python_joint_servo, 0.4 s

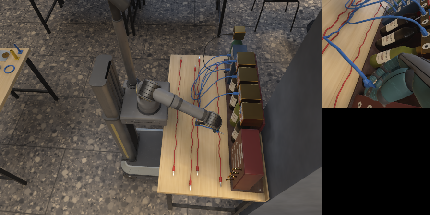R joints 80 34 59 99 -3 55 -98, 448 -178 260, 9 -26 -96, 38 90 -21, 9, tips 13 29 104, 18 51 105, 3 50 105. Torso joints 577. Base. Camera 270 -793 1476, -9 52 -85, 100 8 -5
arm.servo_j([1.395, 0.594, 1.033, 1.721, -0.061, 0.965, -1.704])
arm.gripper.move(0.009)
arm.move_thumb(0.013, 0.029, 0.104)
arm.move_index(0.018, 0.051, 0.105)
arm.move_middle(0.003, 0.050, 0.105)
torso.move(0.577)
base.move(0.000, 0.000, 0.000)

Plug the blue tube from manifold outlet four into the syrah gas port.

arm.servo_j([1.199, 0.590, 1.089, 1.586, -0.121, 1.189, -1.734])
arm.gripper.move(0.000)
arm.move_thumb(0.015, 0.048, 0.096)
arm.move_index(0.016, 0.037, 0.100)
arm.move_middle(0.004, 0.043, 0.102)
